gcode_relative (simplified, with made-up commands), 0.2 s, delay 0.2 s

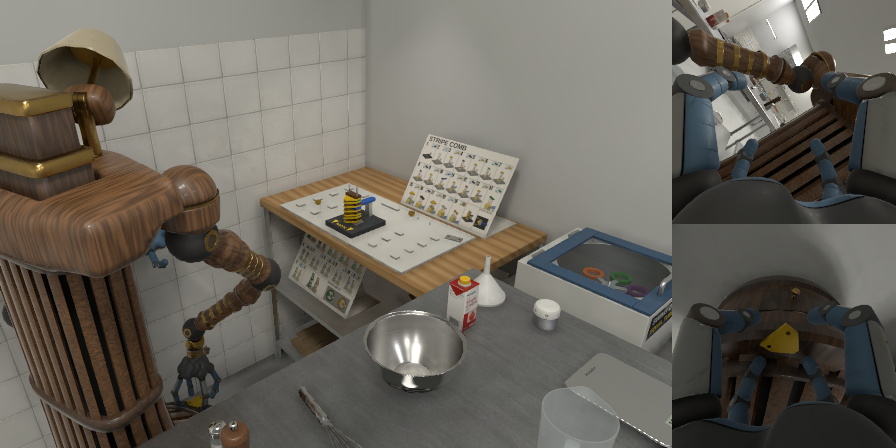R 272 101 293, -22 -8 -97, -35 -92 16, 94, tips 0 -57 179, 57 0 179, 0 57 179, -57 0 179. L 257 94 988, -25 -92 30, 38 19 90, 138, tips 0 79 179, 78 0 179, 0 -79 179, -78 0 179. Base. Camera -675 -1124 1714, 76 48 -44, 52 -85 -2

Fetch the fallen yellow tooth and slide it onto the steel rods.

T1 G91 G1 X0.0 Y0.0 Z0.0 A0.0 B0.0 C0.0 S82.3
T1 M100 (thumb) 0.0 3.0 0.0
T1 M100 (index) -3.0 0.0 0.0
T1 M100 (middle) 0.0 -2.0 0.0
T1 M100 (ring) 2.0 0.0 0.0
T2 G91 G1 X0.0 Y0.0 Z0.0 A0.0 B0.0 C0.0 S138.2
